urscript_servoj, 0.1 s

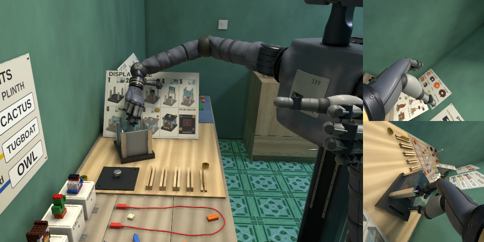R joints 98 76 -117 74 150 -59 -122, 535 -460 129, 42 8 -90, 4 99 10, 27, tips 15 26 124, 24 68 125, 6 68 125, -10 41 65, -22 39 59. L joints 25 19 16 140 0 -65 95, 517 363 481, 95 -28 14, -25 -95 -22, 96, tips 15 12 123, 21 -106 124, 4 -106 125, -13 -107 122, -28 -104 102. Torso joints 692. Base. Camera 792 610 608, -37 -84 -40, -92 40 3
servoj([1.7063, 1.3208, -2.0506, 1.2831, 2.6236, -1.0381, -2.1331]) # right
rq_move(184) # right
set_thumb([0.015, 0.026, 0.124]) # right
set_index([0.024, 0.068, 0.125]) # right
set_middle([0.006, 0.068, 0.125]) # right
set_ring([-0.010, 0.041, 0.065]) # right
set_little([-0.022, 0.039, 0.059]) # right
servoj([0.4367, 0.3375, 0.2806, 2.4382, -0.0063, -1.1378, 1.6616]) # left
rq_move(0) # left
set_thumb([0.015, 0.012, 0.123]) # left
set_index([0.021, -0.106, 0.124]) # left
set_middle([0.004, -0.106, 0.125]) # left
set_ring([-0.013, -0.107, 0.122]) # left
set_little([-0.028, -0.104, 0.102]) # left
set_torso([0.692])
set_base([0.000, 0.000, 0.0000])

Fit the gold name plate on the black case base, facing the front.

servoj([1.7447, 1.2978, -2.0344, 1.2734, 2.5840, -1.1523, -2.1104]) # right
rq_move(70) # right
set_thumb([0.015, 0.001, 0.124]) # right
set_index([0.024, 0.093, 0.125]) # right
set_middle([0.006, 0.093, 0.125]) # right
set_ring([-0.010, 0.041, 0.066]) # right
set_little([-0.021, 0.040, 0.059]) # right
servoj([0.4358, 0.3378, 0.2816, 2.4364, -0.0054, -1.1358, 1.6617]) # left
set_base([0.000, 0.000, -0.0001])
